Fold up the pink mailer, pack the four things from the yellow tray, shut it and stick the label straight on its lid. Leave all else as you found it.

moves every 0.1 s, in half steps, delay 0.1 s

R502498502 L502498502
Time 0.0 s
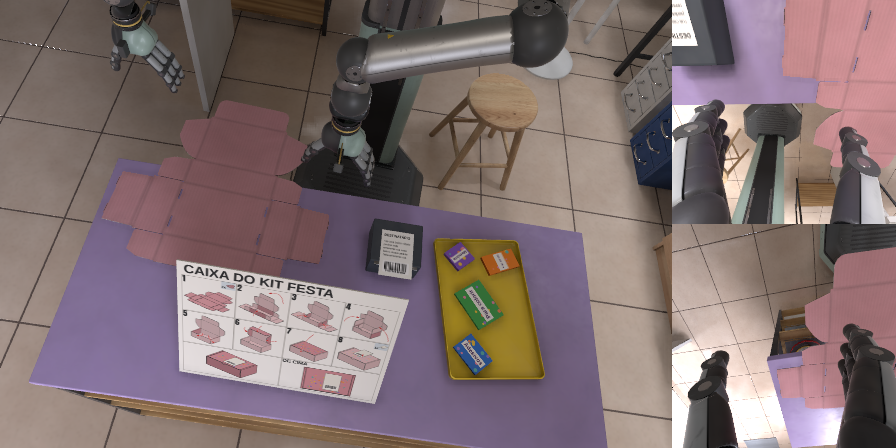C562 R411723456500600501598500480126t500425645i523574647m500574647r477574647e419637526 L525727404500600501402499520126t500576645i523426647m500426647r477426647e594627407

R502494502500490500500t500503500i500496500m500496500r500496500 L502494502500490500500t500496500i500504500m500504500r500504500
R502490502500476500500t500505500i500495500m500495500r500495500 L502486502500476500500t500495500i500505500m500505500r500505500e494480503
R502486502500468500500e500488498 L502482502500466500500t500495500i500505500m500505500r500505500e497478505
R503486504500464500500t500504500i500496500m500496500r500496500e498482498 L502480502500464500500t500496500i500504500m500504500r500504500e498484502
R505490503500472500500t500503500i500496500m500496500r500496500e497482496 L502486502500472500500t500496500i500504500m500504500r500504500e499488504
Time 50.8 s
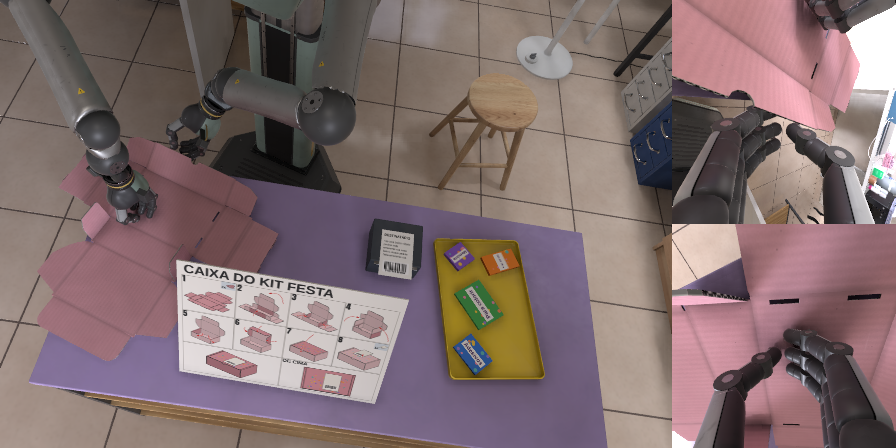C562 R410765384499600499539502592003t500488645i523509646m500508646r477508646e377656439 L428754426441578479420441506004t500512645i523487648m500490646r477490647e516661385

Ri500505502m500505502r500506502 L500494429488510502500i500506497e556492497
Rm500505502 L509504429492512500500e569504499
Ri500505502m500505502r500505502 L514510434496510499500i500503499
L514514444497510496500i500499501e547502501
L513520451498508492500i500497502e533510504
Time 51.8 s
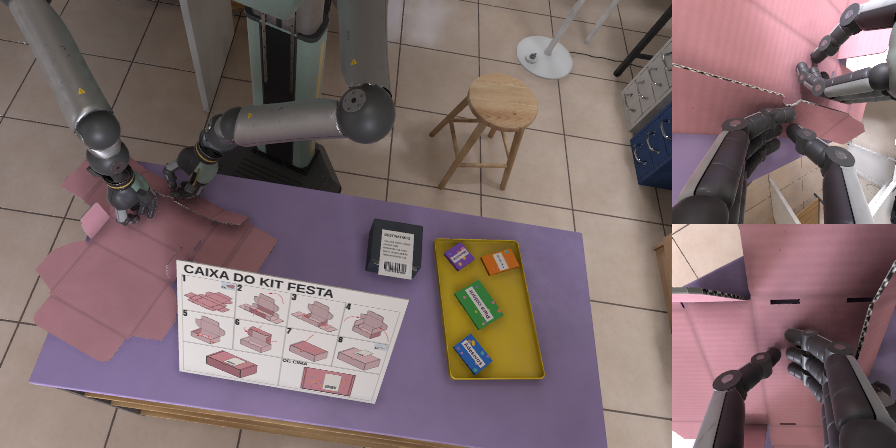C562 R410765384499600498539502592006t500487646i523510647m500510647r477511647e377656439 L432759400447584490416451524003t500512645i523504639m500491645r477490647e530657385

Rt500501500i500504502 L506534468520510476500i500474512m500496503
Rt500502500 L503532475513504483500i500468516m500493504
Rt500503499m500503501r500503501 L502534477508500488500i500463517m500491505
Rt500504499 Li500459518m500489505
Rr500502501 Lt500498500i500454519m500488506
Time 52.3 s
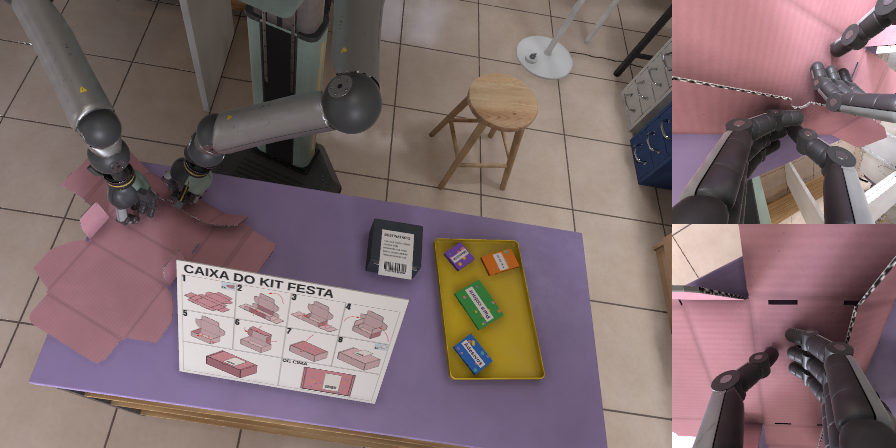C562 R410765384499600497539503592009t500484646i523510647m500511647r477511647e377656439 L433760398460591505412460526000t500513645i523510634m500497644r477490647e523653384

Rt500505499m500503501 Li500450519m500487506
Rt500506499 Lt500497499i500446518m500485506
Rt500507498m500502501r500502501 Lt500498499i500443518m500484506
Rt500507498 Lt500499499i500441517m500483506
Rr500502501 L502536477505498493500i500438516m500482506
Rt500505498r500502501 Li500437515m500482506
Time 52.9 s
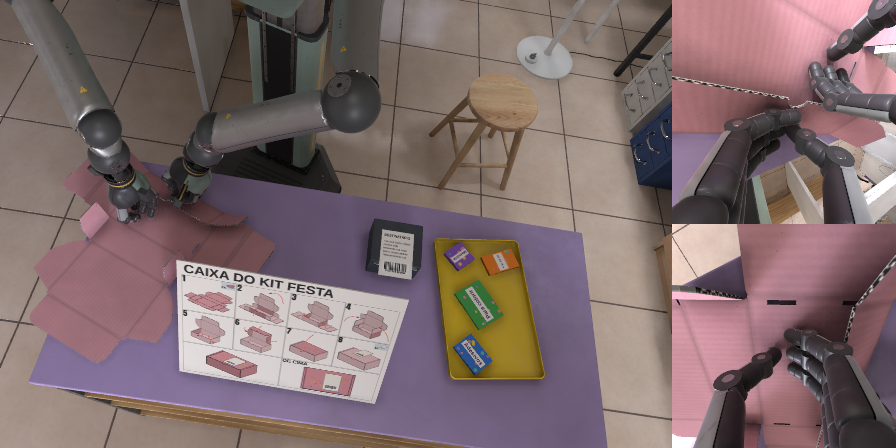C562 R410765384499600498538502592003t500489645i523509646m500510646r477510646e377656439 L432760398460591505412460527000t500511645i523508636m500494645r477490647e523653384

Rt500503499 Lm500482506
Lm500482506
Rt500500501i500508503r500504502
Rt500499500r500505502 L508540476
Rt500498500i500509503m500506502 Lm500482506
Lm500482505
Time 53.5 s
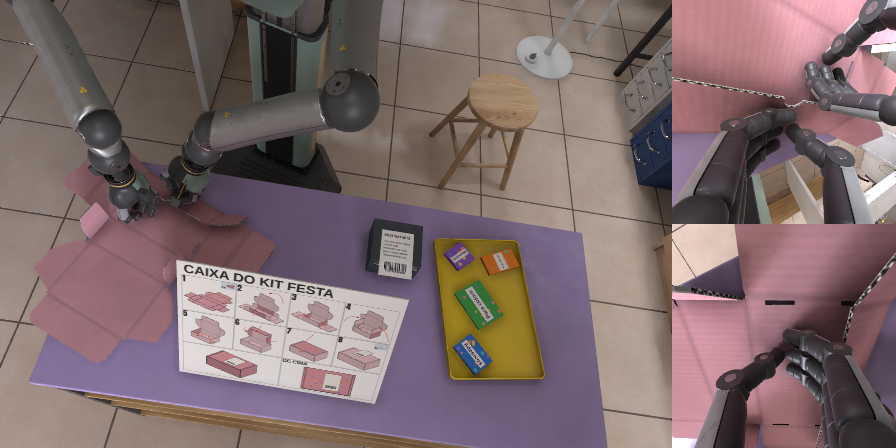C562 R410765385499600499538502592000t500492644i523508646m500508646r477508646e377656439 L432759398460591505412460527002t500511644i523504637m500491646r477490647e523653384

Rt500497501i500510503m500506503r500506502
Rt500497501m500507503 L508540476
Ri500511504r500506503
Rt500496502r500507503 L509540474
Lm500483505
Rt500496502i500511504m500508504
Rr500507503 L510540478
Rt500496502
L510538478
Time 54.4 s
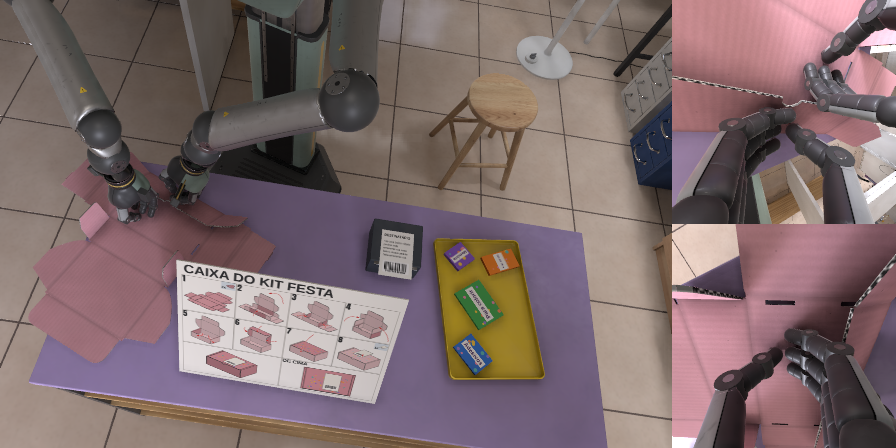C562 R410765385499600498538502592002t500489645i523510646m500509647r477510647e377656439 L431759398460591505412460527004t500511644i523503638m500489647r477490647e523653384

Rt500496501i500510504 L510536478503496495500
Rm500509503 L508522478493496507500
Rt500496501r500507502 L511506482482496522500m500485504
L520494496479490531500m500489503
Rm500509503 L531484512480484532500m500494502
L545484530487484525500i500462504m500507498
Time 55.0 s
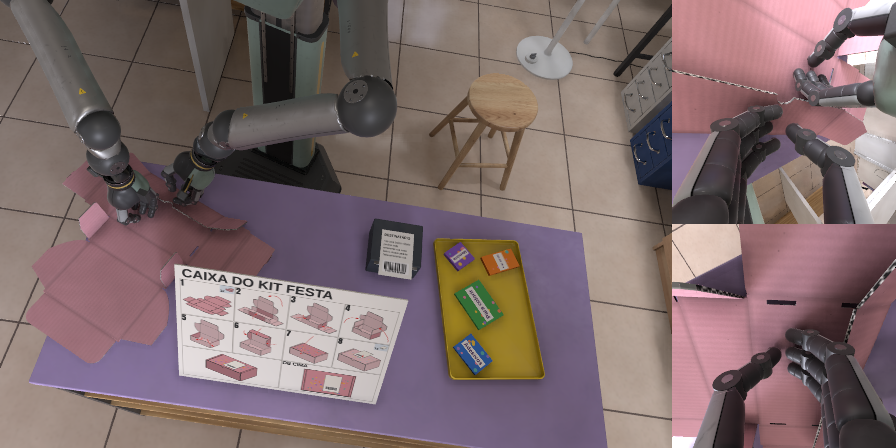C562 R410765384499600499538501592005t500488645i523511647m500510647r477511647e377656439 L433755398444582490420448530018t500511644i523478649m500476651r477490647e538657386

L552486539493490516500i500478501m500513496
Ri500508503r500505502 L559494539498496509500i500494501m500512496e589530529
Rt500498501i500507503 L566506534499498504500i500508501e588532536
Rr500504502 L572514523t500501501i500526500m500504499e592532545
R500518510502502498500 L575520510i500532497e592524551
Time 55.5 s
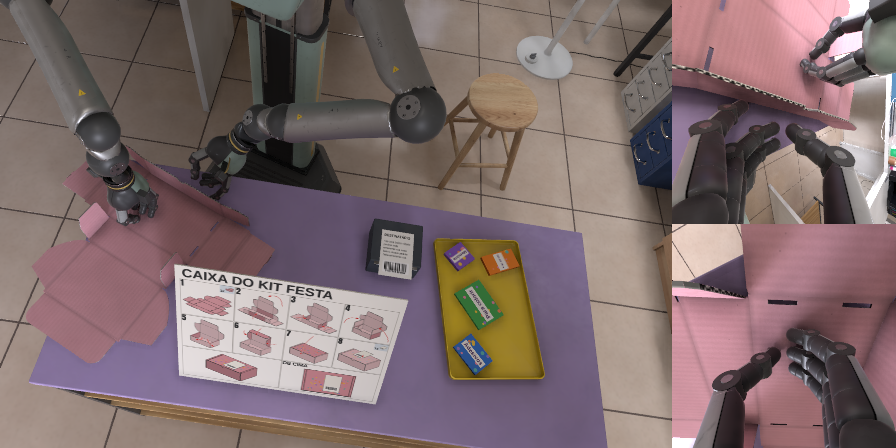C562 R410765384499600499538501592006t500487645i523512647m500510647r477511647e377656439 L449753406436575482424442528005t500511644i523455652m500488647r477490647e562664394

R503502514502510498500t500499501i500506503 L568518493500500500500i500528495e574506545
R506486519500516500500m500507502r500503502 L555516481500500498500i500518495e553494532
R511486526t500501500i500505502 L548514476e540488525
R515492536500504498500t500502499i500497499m500497499r500497499 L548512476500500498500e540492529
R520500541500502498500i500494497m500494498r500496498 L548510472e541500535
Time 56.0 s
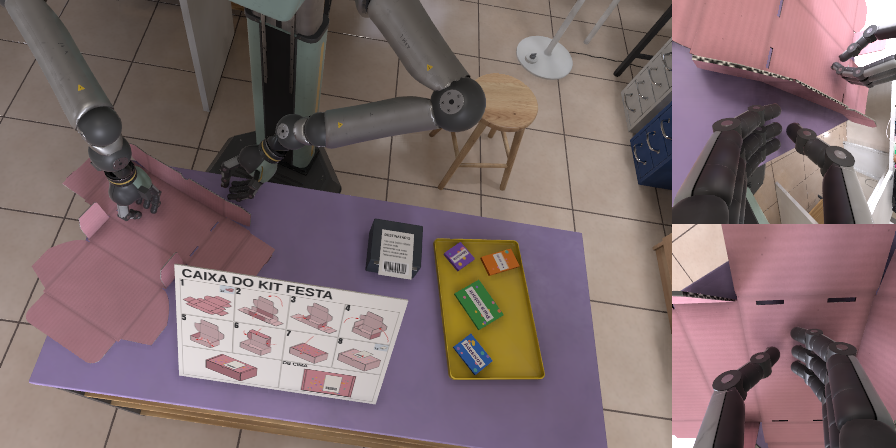C562 R412763387499600500545500589013t500486646i523517650m500517649r477515649e375655440 L464757402437575481423442528004t500512645i523488647m500490647r477490647e575664402

R522502540i500494497m500494498r500496498 L547512468
R522504540 L546512466
R517506537m500498499 L542510467
R511514524i500499500 L523506481
R504522509 L507502495
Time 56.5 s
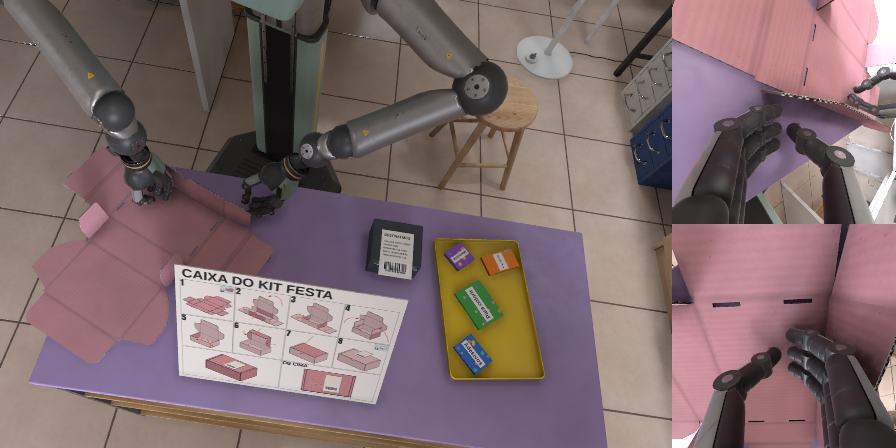C562 R417764397500600500546500589006t500488645i523511647m500511647r477510647e371655442 L477760393437575481423443528004t500512645i523489647m500490647r477490647e585662411

R499516504
R498514502 L498500502
R498514502
hold
hold
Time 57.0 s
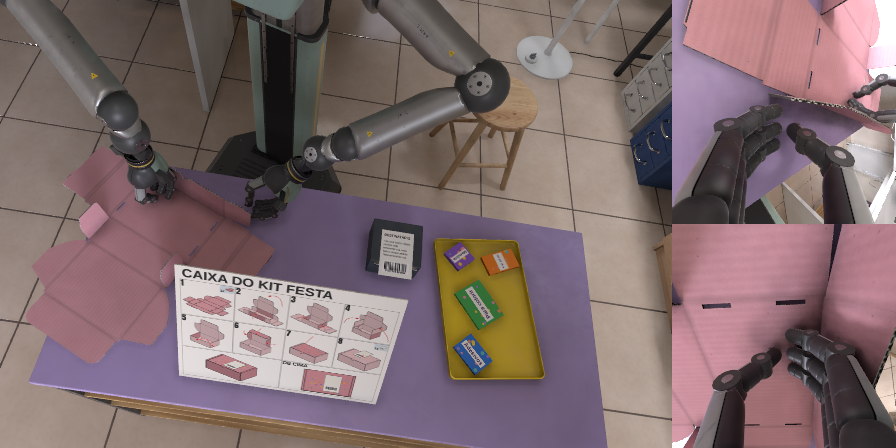C562 R418765398500600500546500589005t500488645i523510646m500510646r477510647e371657442 L478760393437575481423443528004t500512645i523489647m500490647r477490647e586662411

hold
Ri500499500m500499500 L496500503
hold
Rt500501501
hold
Ri500499501
Rm500500501r500499500
R501514504502502500500 L498496488500498488500t500503500i500498500m500497500r500497500
R500516502502504500500 L495492466502496469500t500506500i500494500m500493500r500493500
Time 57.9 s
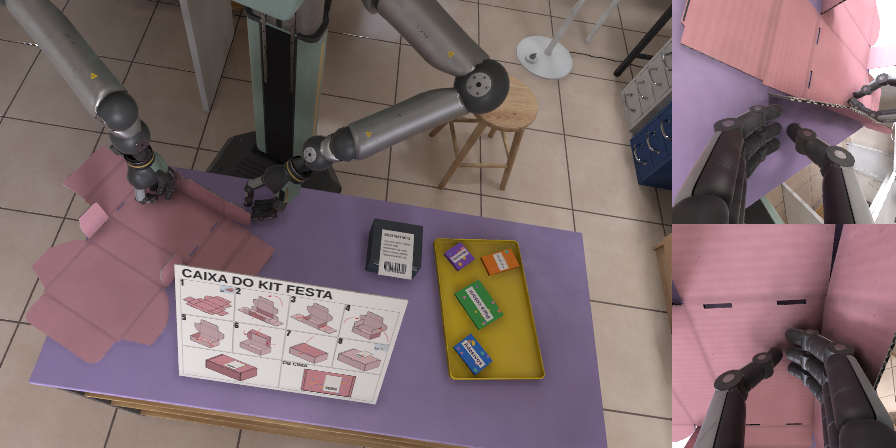C562 R418765398500600499546501589003t500489645i523510647m500509647r477510647e371656442 L477760393437575481423443528004t500512645i523489647m500490647r477490647e585662411

R500518502500506498500t500499500m500501500 L495488452504488467500t500509500i500491500m500490500r500490500
L496490458505478483500t500511500i500489500m500489500r500489500
L497498472504470501500t500512500i500488500m500488500r500489500
Rr500501500 L493502477498466519500t500514499i500488500m500488500r500488500
Rt500498501 L490504480499464527500t500514499i500491500m500491500r500491500
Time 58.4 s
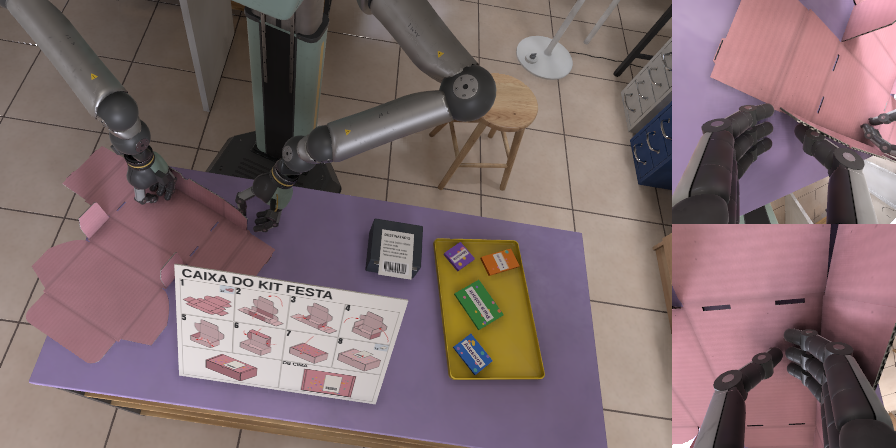C562 R418765398500600500549501587002t500489644i523509646m500509646r477509646e372657442 L477759383452584475412453511031t500524645i523476647m500476647r477476647e578661404

R500516502 L486504482512462530500t500513499e508514509
Ri500501501m500502501 L479502486528460527500t500510499r500496500
L472500491543460520500t500507500
Rr500501501 L467496498554460508500
Ri500502501 L464490503562460496500
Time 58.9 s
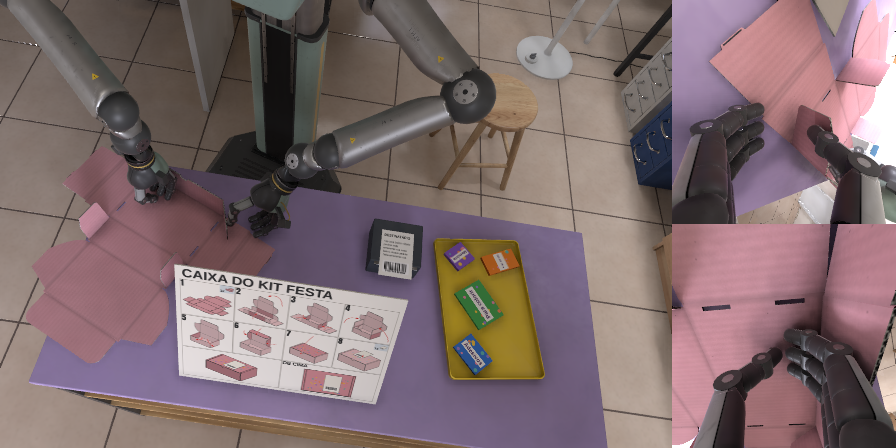C562 R418765398499600500549501587002t500489644i523509646m500509646r477510646e372657442 L472760379444578473426438473050t500537644i523469647m500469647r477469646e578663404

L461488510562458484500t500499501i500501500m500501500r500502500
Rt500497502m500503501 L462484514554456473500t500492499i500503499m500504499r500504499
L458484516541460472500t500487498i500506498m500506498r500507499e398478447
Rr500502501 L457488519533468479500t500488498i500505499m500505499
Ri500502501 L457492521522476490500t500490498i500506499m500506499r500506499
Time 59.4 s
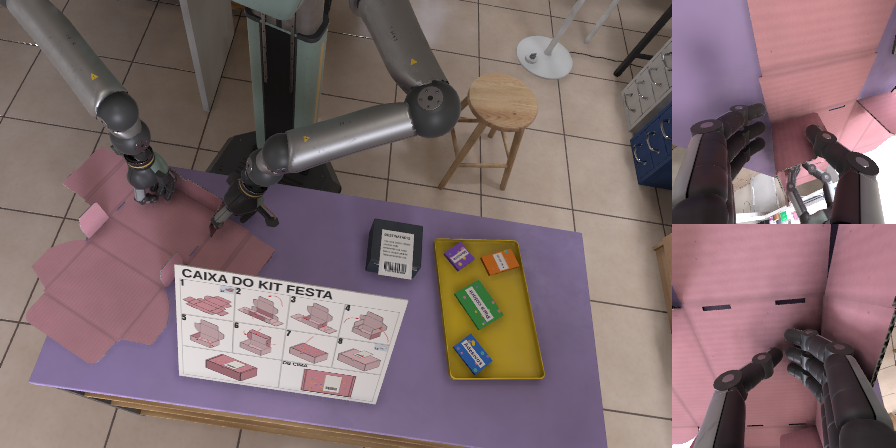C562 R418765398500600500549501587003t500489644i523509646m500510646r477510646e372657442 L463757382462593497442474423042t500532644i523472646m500472646r477472646e558659392

Rt500496502 L461496522511486496500t500503502i500497501m500497501r500497501
L463496521504492499500t500502502i500500501m500498501r500498501
L463496519t500499502i500503501
Rt500495502 L469498518t500500501i500504500
Ri500502502 L478498514t500497500i500502500m500502500r500502500
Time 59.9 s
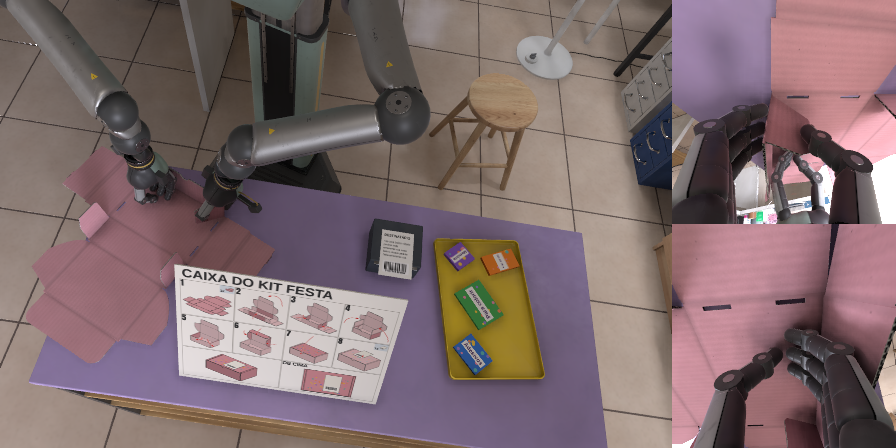C562 R418765398500600499549501587003t500490645i523510646m500510646r477510646e371657442 L453756388467594503452486413038t500528644i523474647m500472646r477472646e546660388

L486498513t500488496i500506498m500507498r500508498
Rt500494502i500503502 L490500512t500478492i500511497m500512497r500512497
L492500512t500478491i500513496m500512497r500512497
L494500509t500482493i500515496m500513497r500513497
Rm500503502 L497500507t500489496i500515496m500513497r500513497
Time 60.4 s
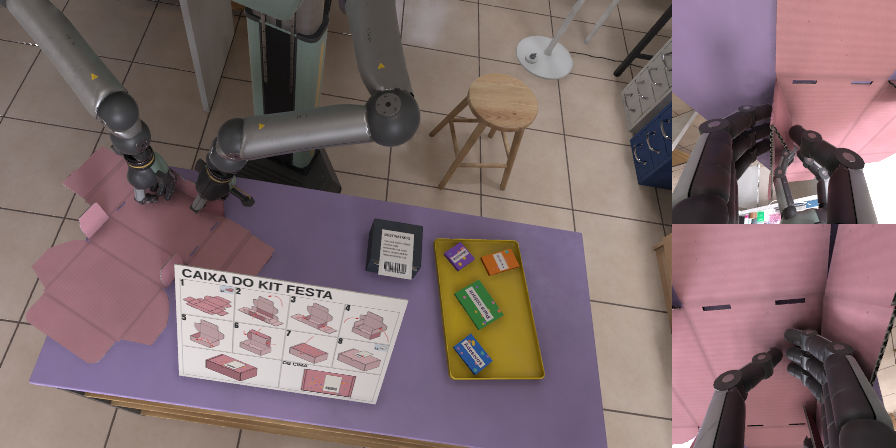C562 R418765398499600500549501587003t500489645i523509646m500510646r477510646e372657442 L449756391467594503452486414013t500511640i523481645m500481644r477481644e542661387

L497498507t500493499i500514496m500511497r500511497
Rt500494503i500504502 L497498507t500492498i500513496m500511497r500511497
L497500507t500490497i500513496
L498500509t500489496m500510497r500510497
Rt500493503 L498500511t500488496i500513496m500510497r500511497
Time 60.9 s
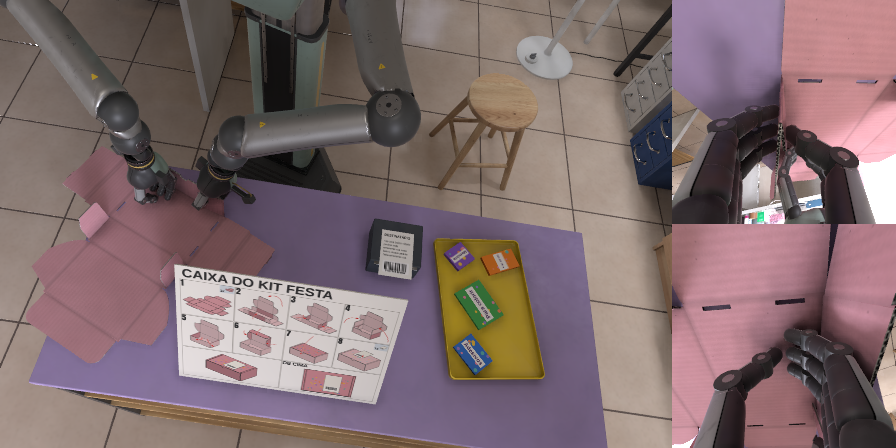C562 R418765398499600500549501587003t500489645i523509646m500510647r477510646e372657442 L450756393467594503452486413004t500509640i523487645m500487644r477487645e543661387

L498502509i500513495m500511496r500511496
Ri500505502 L498502509
Lt500487495i500514494m500512495r500513495
Rm500504502
Rt500492503
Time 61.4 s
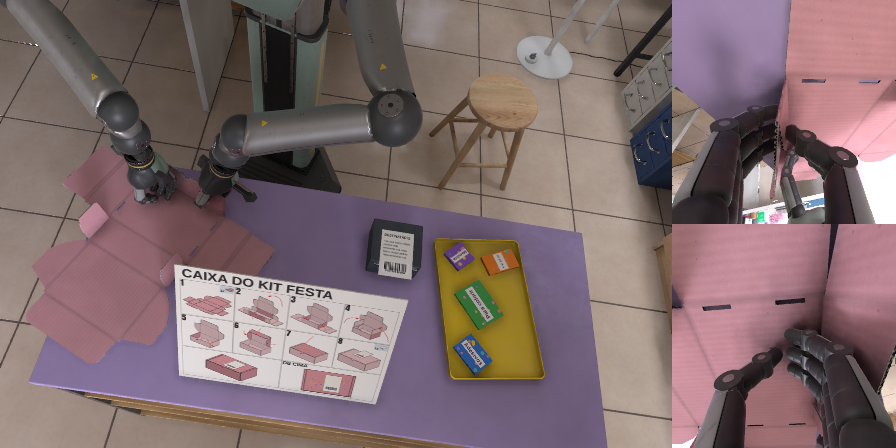C562 R418765398499600499549501587003t500489645i523509646m500510647r477510647e372657442 L451756394467594503452486413003t500509641i523488646m500488645r477487646e543661387

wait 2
R500506502 L496500503
R500496502 L498498502500500500500
R499494504500496500500m500504501 L497498507500496500500
R495496507500492500500t500495501i500501500m500501500r500499500 L497498515498492500500
R494498511500488500500t500498500i500498499m500498499e498490500 L497498527498488500500t500493498i500511495m500509496r500510495
R494498513500486500500t500500499i500497498m500497498 L496498531500486500500t500495499i500510496m500508497r500509496
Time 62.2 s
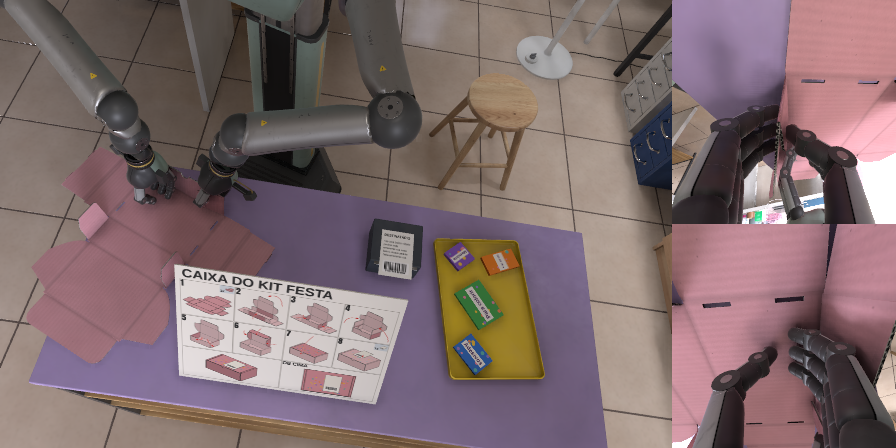C562 R417764398500600500546500589013t500482647i523513648m500513648r477511647e371655443 L450756395466594501455485412004t500509641i523488646m500488645r477487646e543662387

R496498511500488500500t500502499i500497499m500497499 L495500527500488500500
R496502509500492500500t500505498 L496500519500492500500i500509496
R497510505t500505499 Lt500492498i500510496m500508497r500510496
R499518504t500505499 Lt500494498i500507497m500506498r500508497
R501516504 L503502504498500500500t500498499i500502499m500502499r500502499
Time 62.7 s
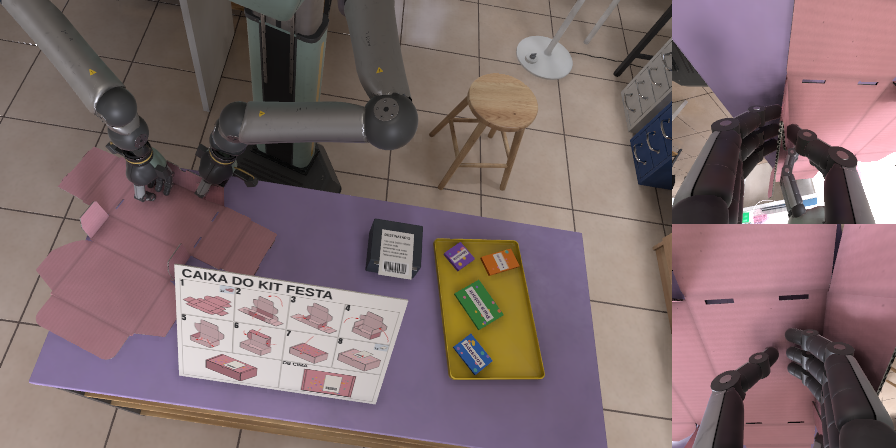C562 R417765400499600499538501592007t500486645i523510647m500510647r477510647e370655443 L449756400466594499463485408004t500510642i523489646m500488645r477488646e542663387

R501516506 L503506504494500501500t500500499i500499500m500499500r500499500
L504502499
Rt500503499r500499499 L505496495t500501500i500499500m500499500r500499500
Rt500504499 L509488492t500501500i500499500m500499500r500499500e510488500
L511478492t500503500i500497500m500497500r500497500e514480499
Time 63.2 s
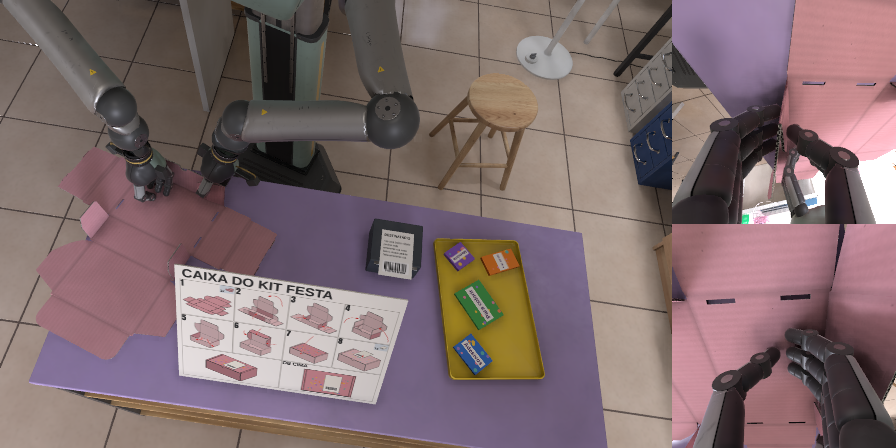C562 R416765400499600499538501592006t500487645i523510647m500510647r477510646e370655443 L450756400466594496463483409008t500512642i523487646m500487646r477486646e544663388

Rt500504499 L515470491t500507501i500492500m500493500r500494500e520476500
Ri500499500r500501501 L519464494t500510502i500491500m500492500r500493500
R501516506502498498500 L528454497t500510502i500494500r500495500
Rt500505499 L541452492498506500500t500506502i500501501m500500501r500501501
L555470469492532500500m500503501r500504501
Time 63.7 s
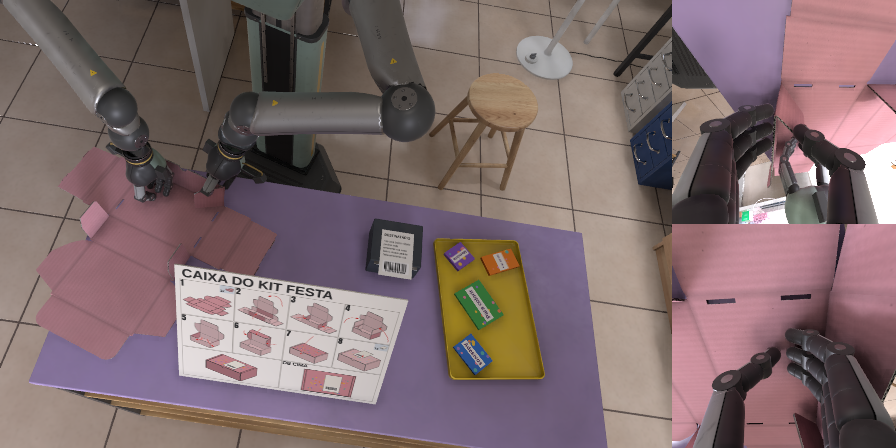C562 R416765400499600499538501592005t500487645i523510647m500510647r477510647e370655443 L455748398465594496463482409025t500521644i523479646m500479646r477479646e549657388

L567492446483562497500i500504500
Rr500501500 L573502437477574498500i500506500m500505500r500506500
L573506437476578503500i500506500m500505500r500506500
L567518434477578507500i500505500m500505500r500506500e550492529
Rt500501499 L558532434479578508500i500505500m500505500r500505500
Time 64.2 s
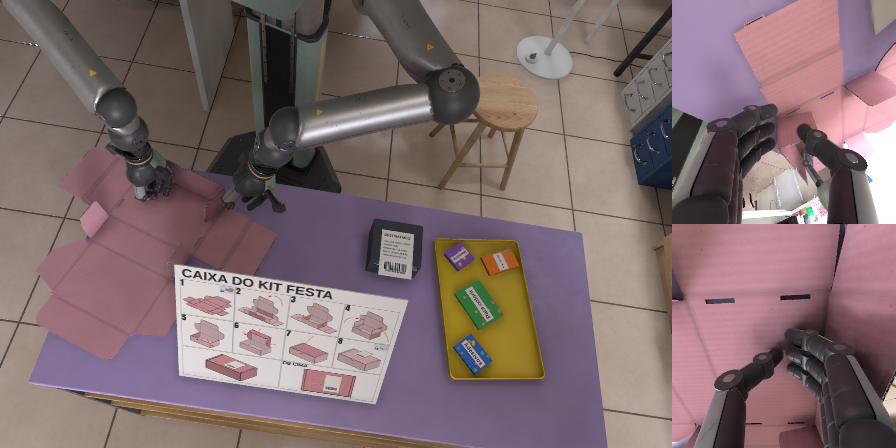C562 R417765400500600500538501593002t500490644i523510646m500510646r477509646e370655443 L473744385464593500423470444023t500524645i523485647m500483647r477485647e568653396

Rt500501500r500502501 L550542431480578512500t500499500i500501500m500502500r500501500
L548550432481578516500t500488496i500505498m500505498r500506497
Rt500500501m500501501 L547558436483578520500t500498500i500502500m500502500r500501500
Rt500499501 L542556445487574519500t500496500i500501500m500502500r500501500
Ri500500501m500502501r500503501 L524532469492544512500t500498501r500499501
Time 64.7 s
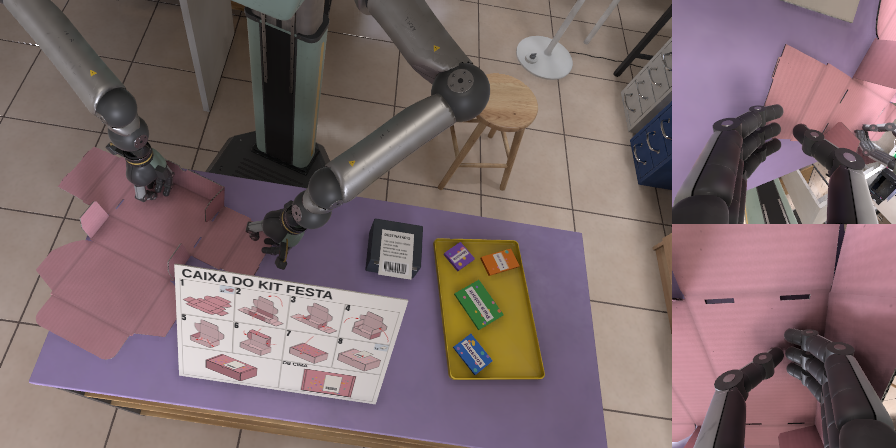C562 R417765400499600500538501593001t500490644i523510646m500509646r477509646e370655443 L487756366455588513413454514012t500519644i523490646m500489646r477491646e571655398

Rt500498501 L506508491495516505500t500496500
Lt500496500
Rt500497501 L498498502t500496500
Lt500496500
Rt500497501 L496502501t500497499i500502499m500502499r500502499
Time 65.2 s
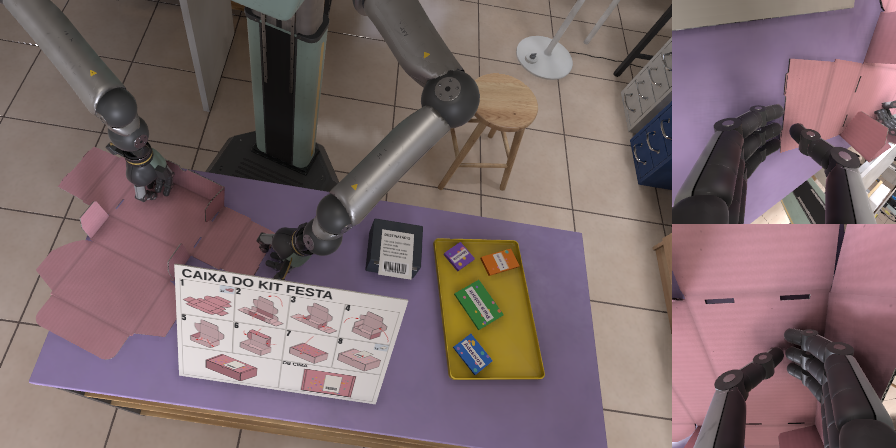C562 R417765400499600500538501593001t500490644i523509646m500509646r477509646e370655443 L490761362453587519420450533008t500515645i523490646m500490646r477490647e568657396

R501516504500504500500t500496501i500501501 L490514502500502500500t500500501i500500501m500501500r500500499
R501516504500506498500r500503502 L482524503500506500500t500499500i500501500r500501500
Rt500496502m500503502 L480518504t500492497i500504499m500503499r500504499
Rt500496502i500502502 L483504505t500499500i500499500m500500501r500499501
R502516502500502500500i500503502r500504502 L489502506t500500501m500498501
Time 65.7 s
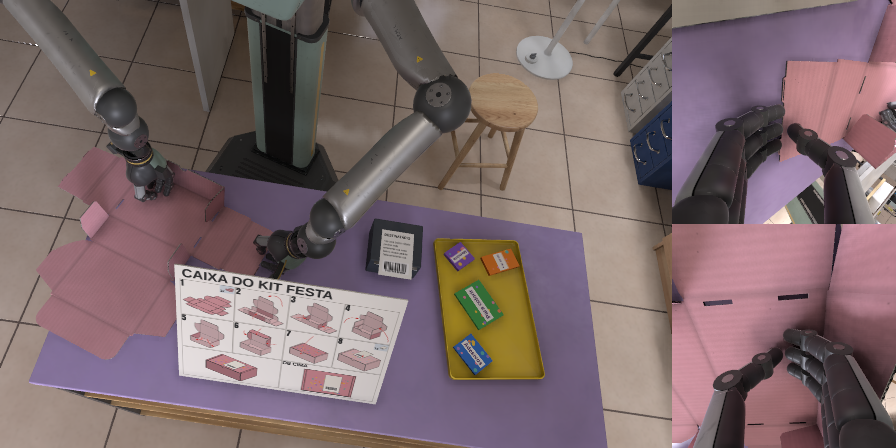C562 R417765400500600500540500592002t500490644i523508646m500509646r477509646e370655443 L488764362454586520421450536003t500512644i523492646m500492646r477492646e564658395

R504516501t500495502m500504502 L489500506i500497501
L489498506502500502500
Ri500504502m500505502 L491494504503500504500r500499501
L493490503504500509500
Ri500505502 L493486503505498515500r500503500
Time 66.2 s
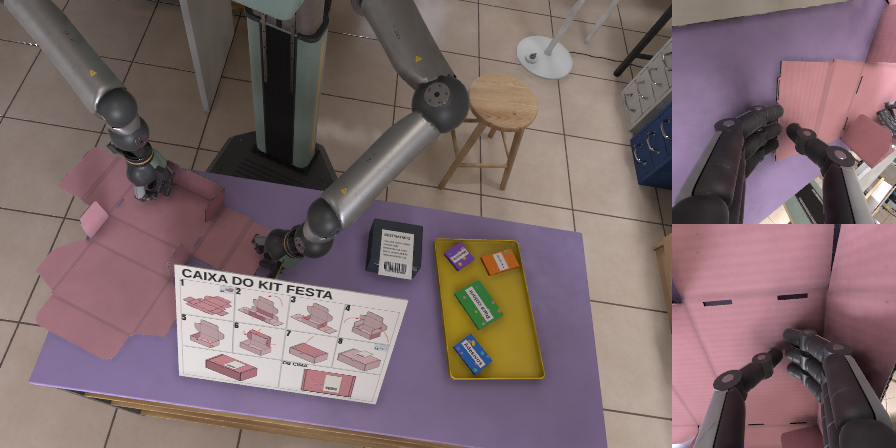C562 R417765400499600500541500591002t500489644i523508646m500509646r477509646e370655443 L487763363454586521421449535004t500512645i523490647m500490647r477487647e564658394

Rt500494503m500505502 L491478504507498517500r500505499
Ri500506502m500506502r500505502 L489470506507500515500r500508498
L482464510r500511497
L474460513501500506500r500514495
Rt500493503 L466462515r500517494
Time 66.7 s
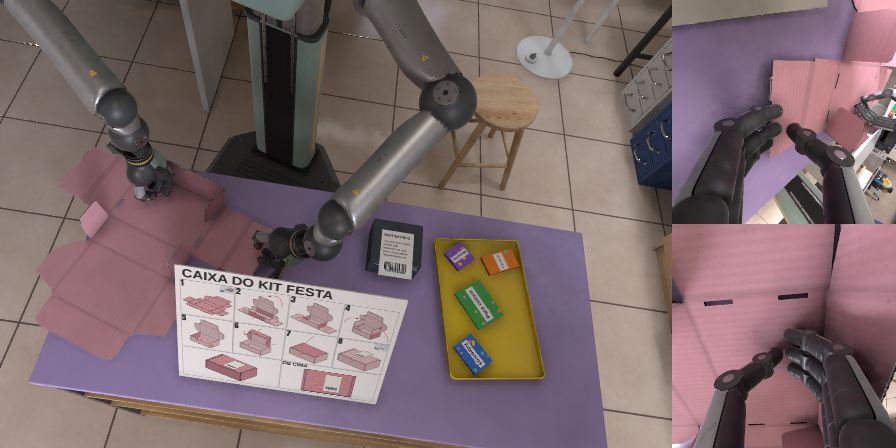C562 R417765400499600500541501591002t500490645i523509646m500510646r477510646e370655443 L485756363445580525427440533004t500512645i523489647m500490647r477478650e568657396

Rm500505502r500504502 L461466518r500520493
Rt500493503i500505502 L455472521r500522493e493488497
Ri500505502 L449478522r500521493
Rt500492502 L453488521
L468488514r500501501
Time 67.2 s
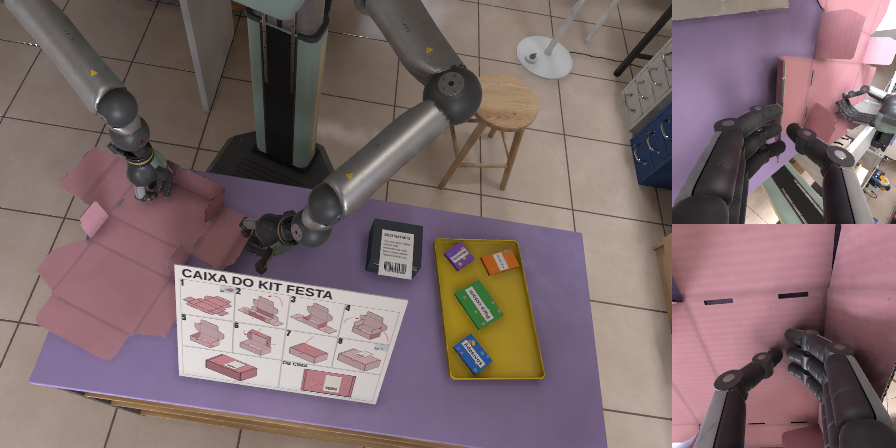C562 R417765400499600499541501591003t500489645i523510646m500510646r477510647e370655443 L478748367445579525428439533004t500512645i523490647m500491646r477499642e567654396

Rt500492503 L510486498503498506500r500492504
L553486479504500511500r500490505
L579520468505500513500r500490504
Rr500503502 L583560465507500513500
L558584474
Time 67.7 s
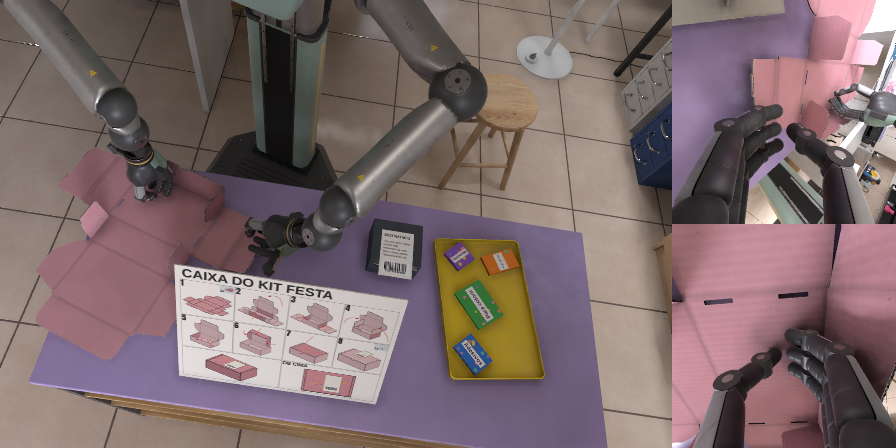C562 R417765400499600499541501591004t500488645i523510646m500510647r477510647e370655443 L487749363438574527433433530005t500512645i523490647m500490647r477492646e571657398

L522582490r500499500
Ri500505502 L483550507
Rm500504502 L457510521498500500500
L446464525501500504500
L442430526503500506500
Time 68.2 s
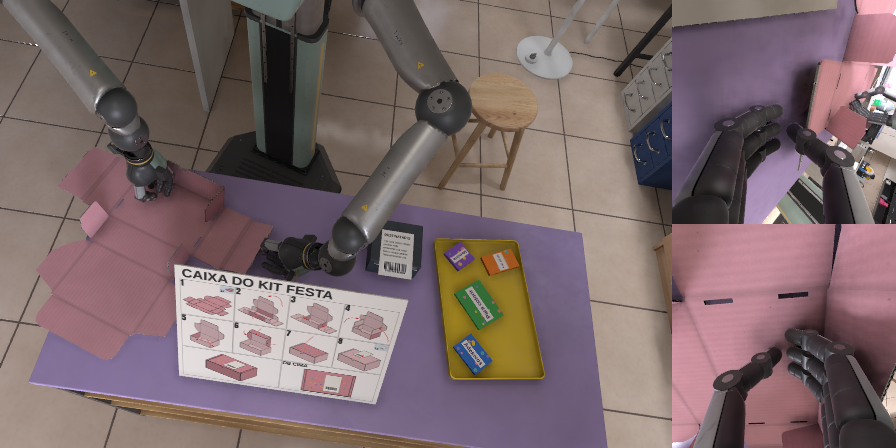C562 R417765400500600499541501591004t500488645i523510647m500510647r477510647e370655443 L487762363436572529435430529004t500511645i523490647m500490647r477490647e567662397

L434414527501500504500
L429418532
L417430537
L410446540499500496500
L402466542497500493500
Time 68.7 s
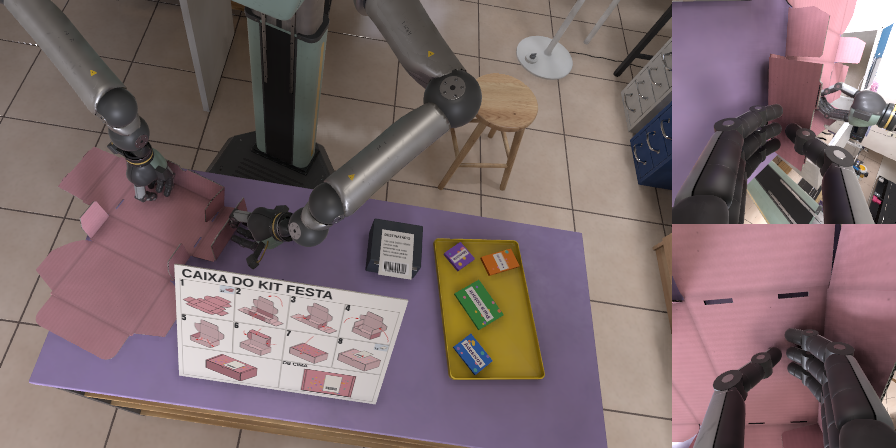C562 R417765400500600499541501591004t500488645i523510647m500510647r477510647e370655443 L470743370435570529436429529003t500510645i523490647m500490647r477490647e568657397

L398482542496500489500t500502500e437492468
L403502544493500485500e421490462
Rm500504502 L414516537490500482500e414496466
Rt500493502 L429528532492500481500
L442524528492500481500
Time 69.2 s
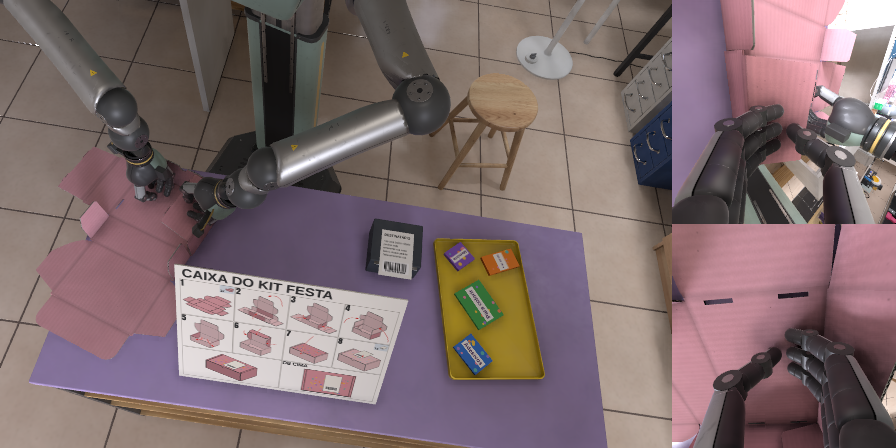C562 R417765400500600499541501591004t500488645i523510647m500510647r477510647e370655443 L445740381444579525428438533004t500512645i523490647m500490646r477490646e551655389

L474468513493500483500t500499500
L502408500494498489500
L509422494497498493500
Rt500494502r500503501 L506472499
Rr500504501
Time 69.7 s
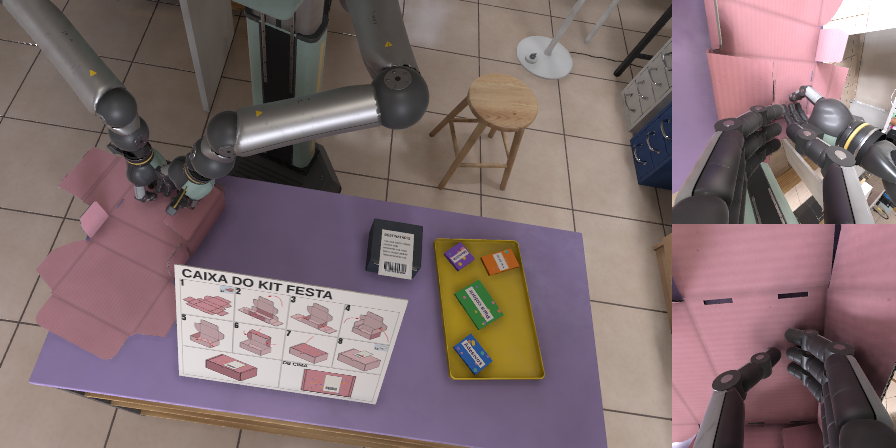C562 R417765400500600499541501591005t500487645i523510647m500510647r477510647e370655443 L439730384454587520421450535004t500511645i523490647m500490647r477490646e542647386

Rt500495502
hold
hold
Rt500495502
R497492505t500496502 L501510504497486496500
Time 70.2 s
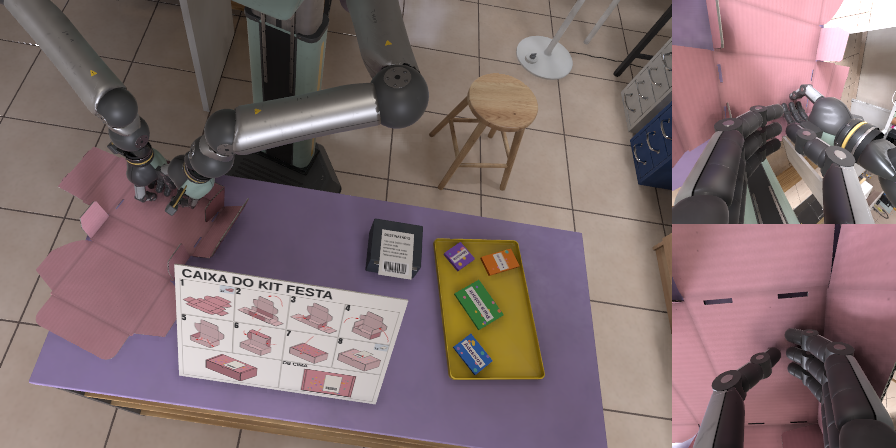C562 R417765400499600499541501591005t500487645i523510647m500510647r477510647e370655443 L439730384455587520421450535004t500511645i523490647m500490647r477490647e542647386

R491446506r500503501 L502528512495458487500
R480410512494488503500t500500501i500500501m500501500r500499500 L503542518494436481500
R469408527485468507500t500503499i500497499m500497498r500498499 L502544522496430478500e453510491
R455428543474446513500t500504498i500496498r500497499 L500546520499430476500
R445448552467428517500 L494546513502432477500
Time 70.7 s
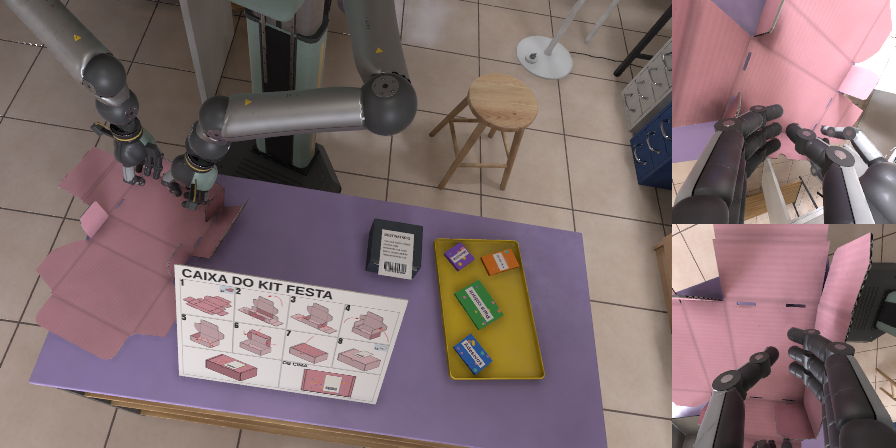C562 R412748403496600492525509596009t500485646i523512648m500512647r477512647e363645447 L440740386464593499407464495004t500511645i523490647m500490647r477490647e538650385

R445466564465422519500e422462582 L492548510506432478500
R459480581465424519500m500499500 L493550507510430478500
R477490592469434516500 L495546507510434480500
R488498596472444514500 L496542509509440484500
R495504591476452513500 L498538509509446486500
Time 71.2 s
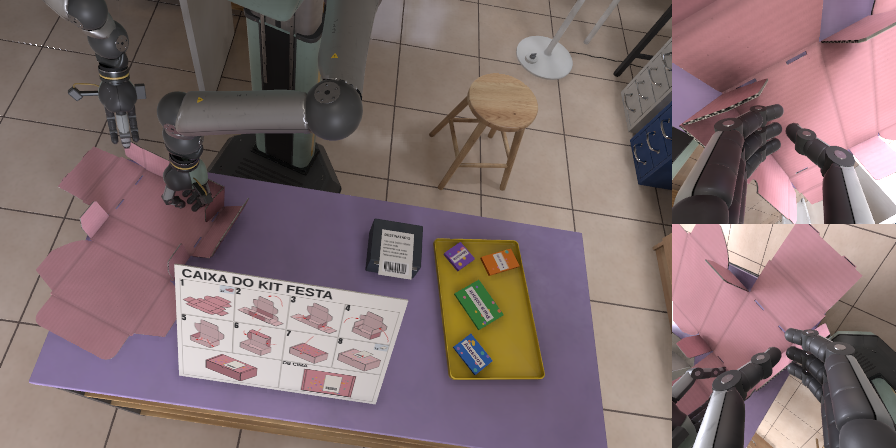C562 R401741422498591458458537583005t500488645i523510647m500510647r477510647e343638471 L439753388488599491423485438004t500511645i523490647m500490647r477490647e517656385

R500520571482458510500 L499536506512448487500
R499534547485466509500 L499532506513452491500e463520509
R498544533487472507500 L501530506511458494500e465504507
R496562511489476506500 L503530504507472495500e477504507
R489584488489482506500e501574549 L502526502504488499500e484512503
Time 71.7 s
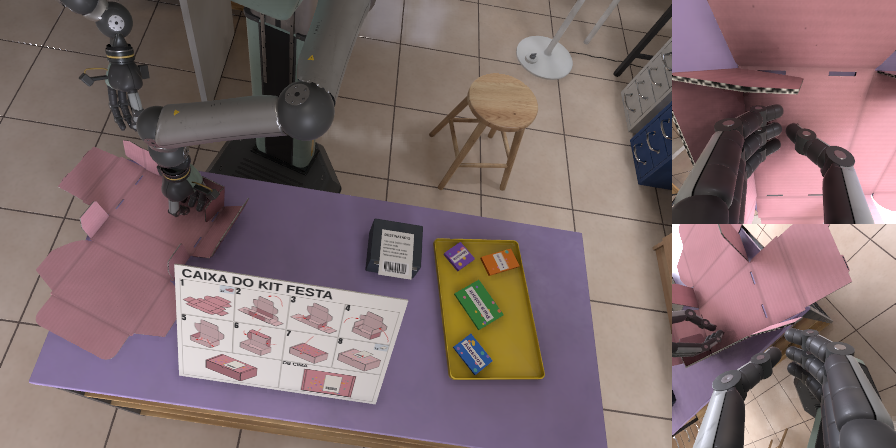C562 R400750437507584446431543558004t500488645i523510647m500510647r477510647e330653502 L438763390500600499457499410004t500511645i523490647m500490647r477490647e506661387

R491570483493488503500e505560526 L504518499
R496536491e502530512 L504516499500500500500
Lt500501500
Lt500501501
hold
